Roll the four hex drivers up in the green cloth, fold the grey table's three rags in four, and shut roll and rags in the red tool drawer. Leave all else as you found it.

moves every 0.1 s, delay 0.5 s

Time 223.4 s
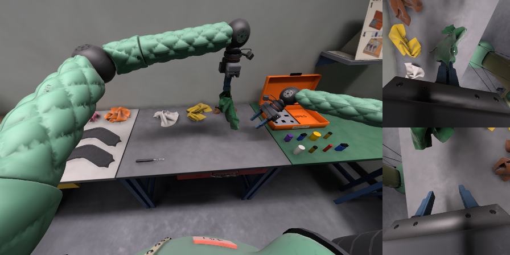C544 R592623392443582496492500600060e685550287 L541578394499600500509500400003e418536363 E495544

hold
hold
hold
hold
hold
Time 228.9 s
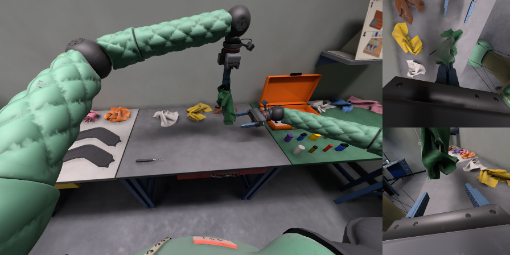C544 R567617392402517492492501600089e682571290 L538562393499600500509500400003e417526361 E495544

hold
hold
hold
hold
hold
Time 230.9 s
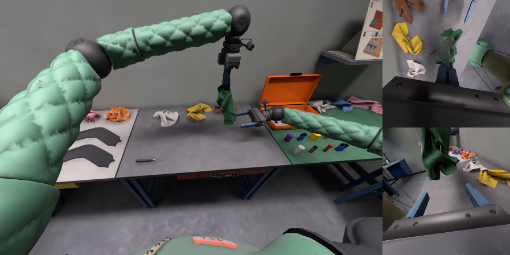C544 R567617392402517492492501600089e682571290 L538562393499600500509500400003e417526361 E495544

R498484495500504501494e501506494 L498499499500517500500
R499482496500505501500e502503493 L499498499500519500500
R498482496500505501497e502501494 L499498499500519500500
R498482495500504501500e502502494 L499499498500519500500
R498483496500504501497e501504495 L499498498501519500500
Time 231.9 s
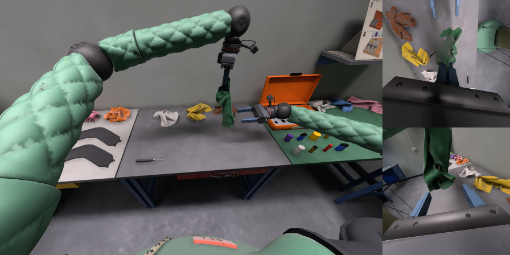C544 R566605390401515504504500600074e685569282 L538562393499600500460500408003e418528361 E495544

R498482496500505501497e502502493 L499498499500519499500
R498483496501505501500e501502495 L499498499500518499500
R498483496501504501496e501503495 L499498499500518500500
R498482495500504501500e501503495 L499498498500519500500
R499483495500504501497e501503495 L499498498500519500500
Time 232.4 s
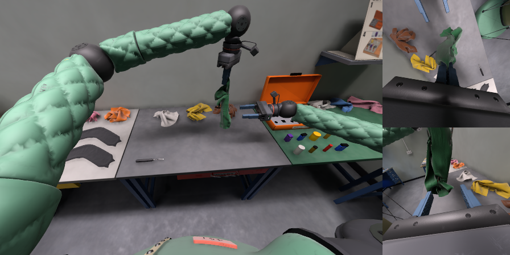C544 R566597388402514511511500599067e687568276 L538562393499600500432499427003e418529362 E495544

R499482495500505501500e501503494 L499499499500519500500
R498482496500505501497e501502495 L499498499500518500500
R498483496500504501500e501502496 L499498498500518500500
R498483495501504501496e501501496 L498498498500519500500
R499482496501504501500e501502496 L499498499500519500500e504493500
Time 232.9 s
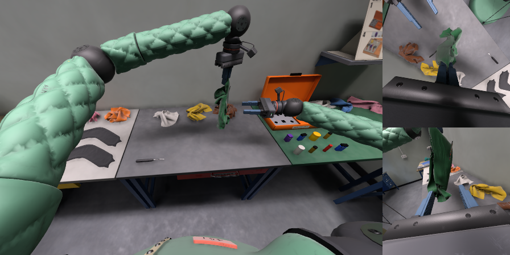C544 R565588387403512519519500598057e689566271 L538562394500600500411500454003e418531362 E495544

R498482495500504501497e500503496 L499498499500518500500e503484498
R498482495500505501500e500504496 L499497499500518499500
R499483495500505500497e501502495 L499498498500519499500
R499483495500504500500e501501496 L499499498500519500500
R499482496501504501497e500502497 L499498499500518500500e507502501
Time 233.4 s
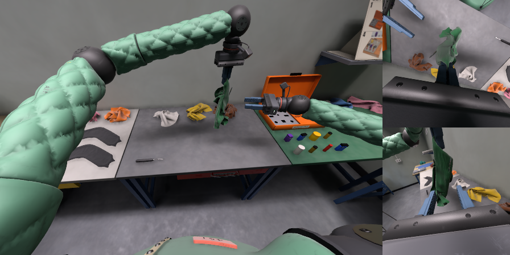C544 R565580385404510527527500596050e690563267 L538562394499600500401499485003e418530362 E495544

R499484495501504501500e500503497 L499499499500517500500
R499487495500503501500e500503498 L499498499500515500500
R500489495500503501500e500506497 L499498498500511500500
R500492496e499507500 L499498498500506500500
Re499509501
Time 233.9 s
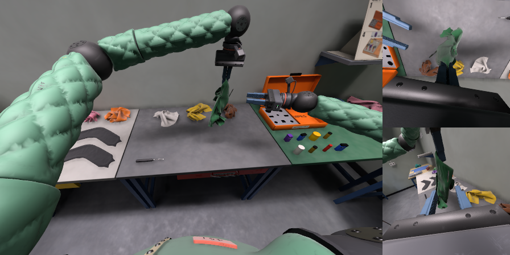C544 R565572384406509534534500594041e691560263 L538562394500600500402500518003e418527362 E495544

L499498499500501500500
hold
hold
hold
hold
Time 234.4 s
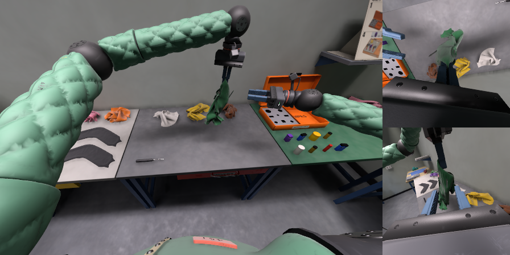C544 R564568383408508538538500592041e692558262 L538562394500600500406500534003e418528362 E495544

R501498496 L498498498
hold
hold
hold
hold
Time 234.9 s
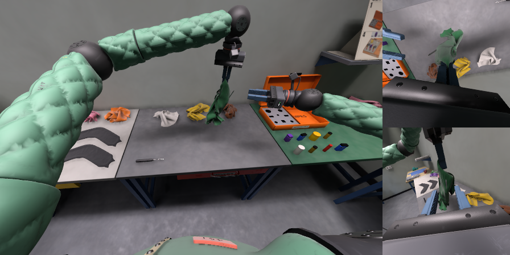C544 R564568383408508538538501592041e692558262 L538562394500600500406500534003e418528362 E495544

hold
hold
hold
hold
hold
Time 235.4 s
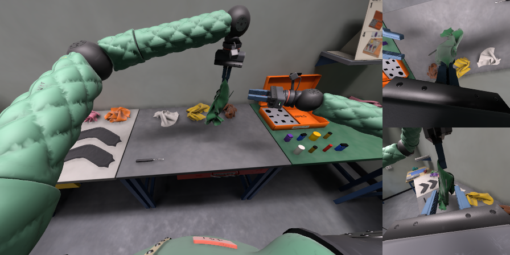C544 R564568383408508538538500592041e692557261 L538562394500600500406500534003e418528362 E495544

hold
R499498498500500499500
R497497499499499498497
R494496501499499496500
R492495502499498494500
R489495503498498492497e493524520
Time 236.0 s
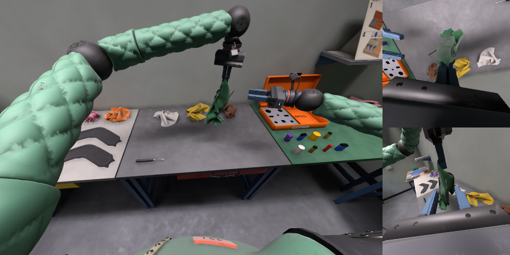C544 R564568383408508538538500592041e692557261 L538562394500600500406500534003e417528362 E495544

R487496504497497491494e492529523
R485498504496497490500e490529527
R485498505496497490500
R485499504497498491500
R485499504498498492500
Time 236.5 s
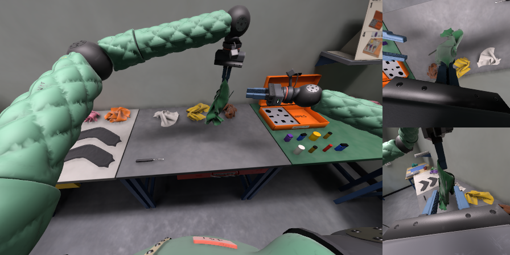C544 R561567384408516535536500593035e691562266 L538562394500600500406500534003e418528362 E495544

R485501503498498494500
R485502503
R486503503
R487504502
R490503501
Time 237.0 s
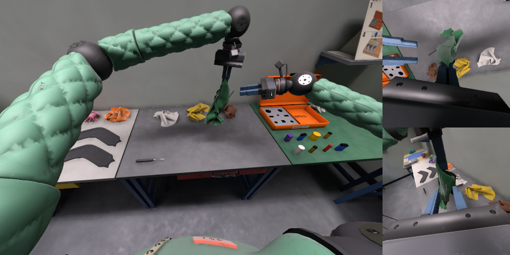C544 R554567387410534529531500595032e686571278 L538562394500600500406500534003e418528361 E495544

R492502500
hold
hold
R499498499501500500468
hold
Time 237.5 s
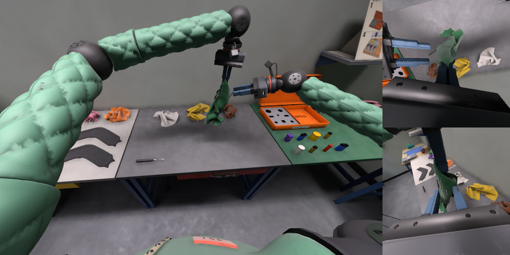C544 R548570389411535528530501595032e683576285 L538562393500600500406500534003e418528361 E495544

hold
hold
hold
hold
hold
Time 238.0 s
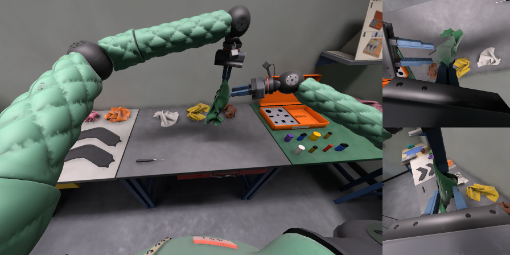C544 R547570389411535528530500595024e682577286 L538562393500600500406500534003e418528361 E495544

hold
hold
hold
hold
hold
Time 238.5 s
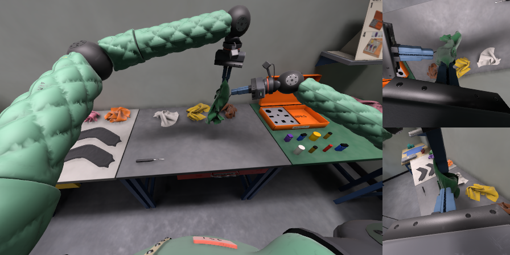C544 R547570389411535528530500595003e682577286 L538562393500600500406500534003e418528361 E495544

hold
hold
hold
hold
hold
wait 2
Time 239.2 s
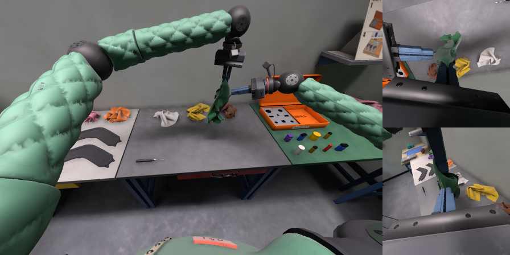C544 R547570389411535528530500595003e682577285 L538562393500600500406500534003e418528361 E495544

R498499499
R498500499
R497502499
R497503499
R497504498
R497505498
R496505498
R496505499
R496505499
R497505499
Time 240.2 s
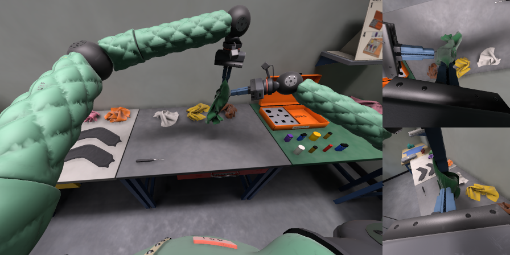C544 R547571389411535528530500595003e682578286 L538562393500600500406500534003e418528361 E495544

R497504498
R497503498
R497502498
R498501499
hold
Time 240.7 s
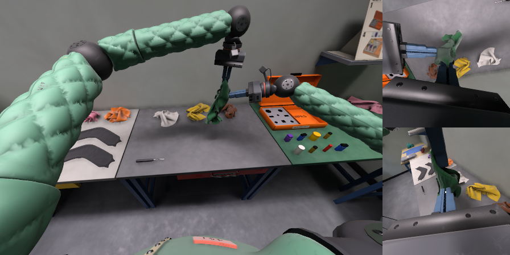C544 R545575389411535528530500595003e682580286 L538562393500600500406500534003e418528361 E495544

hold
hold
hold
hold
hold
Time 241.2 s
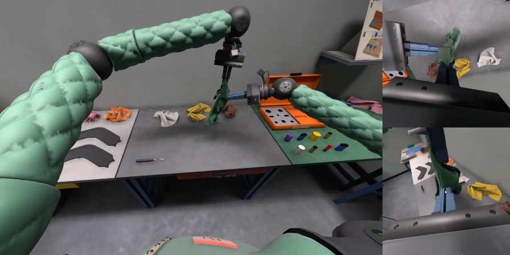C544 R545577389411535528530500595003e681580286 L538562393500600500406500534003e418528361 E495544

hold
hold
hold
hold
R499499498500500500518
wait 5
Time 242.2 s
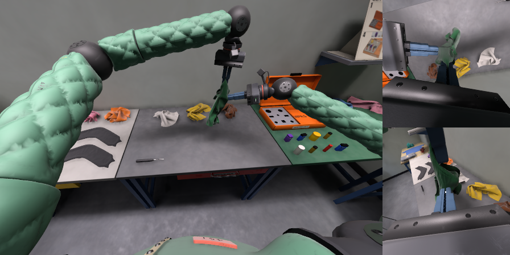C544 R545577389411535528530500595006e682580286 L538562393500600500406500534003e418528361 E495544

hold
hold
R500497499
R503496498
R508494496500500500503e504494495
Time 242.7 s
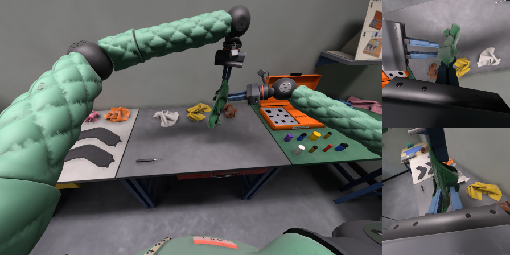C544 R545577389411535528530500595021e682580286 L538562393500600500406500534003e418528361 E495544

R515492493e507489489
R521489491500500500504 L498497498500499500500
R523488491 L497495498500497500500
R520490492500500500503 L496491499500494500500
R515493494 L494488500500490500500
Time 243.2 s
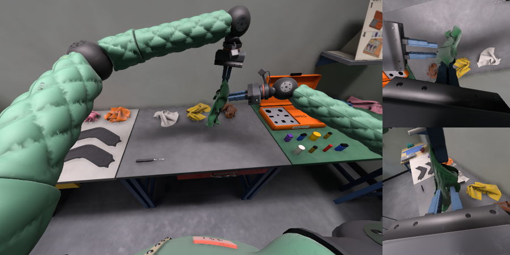C544 R546576388410535528530500595023e683578284 L538562393500600500406500534003e418528361 E495544

R509495496501501501500 L492484501500486500500
R503498499501503502500 L491481501501483500500
R499501500502504504504 L491479501501482500500
R497503500502504504500 L491480500500482500500
R496506500503504505500 L491481500500481500500e500490498
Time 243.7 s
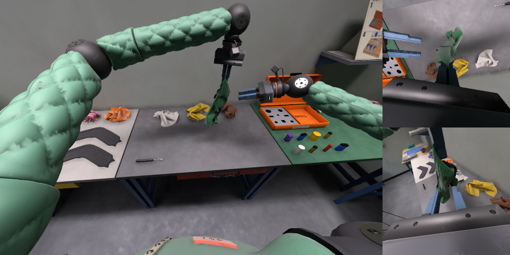C544 R557572385410534528530500595030e687569275 L537559394499600500404500526003e417526361 E495544

R495508501503504505500 L491481500500481500500e501489498
R495510501503504505504 L491481500500481500500e500483496
R495511501502504504500 L492482500500481500500e500475494
R495513502502504504500 L492481500500481500500e500473493
R494513502503504505500 L492483500500481500500e501481495
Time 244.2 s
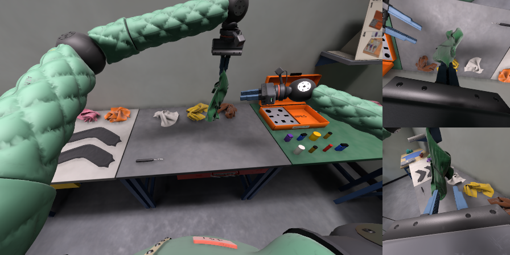C544 R557573386410528535536499593034e689567271 L533550395499600500400499495003e414521360 E495544

R493515502502504505504 L492485500500481499500e501490497
R492516502502504505500 L493485500500481500500e502492498
R492516502502504504500 L494486500500482500500e505493499
R492516502503504505500 L495487499500481500500e503493498
R492515502503504505503 L495488499500481500500
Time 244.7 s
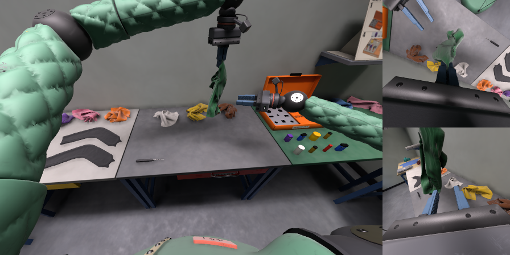C544 R555580387411519542542498591038e688572270 L530542395499600500408499462003e411509356 E495544

R492514502502504504500 L495489499500481500500
R492513503502504504500 L495491499500481500500
R492513503503504505500 L496492499500481500500
R492512503503504505504 L497494499500481500500e505495499
R492510504502504504500 L498495499500482500500e505495499
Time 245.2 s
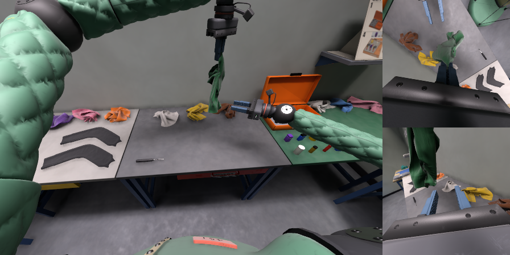C544 R551589389413509548549499587045e685584270 L527536396499600500425500433003e410503354 E495544

R492508504502504504500 L498496499500482500500e505496500
R492506503502504505500 L498497499500481499500e505499501
R492504503503503505504 L499498498500481499500
R491502503503502504500 L499499498500481500500
R491501504503501504503 L499498498500482500500
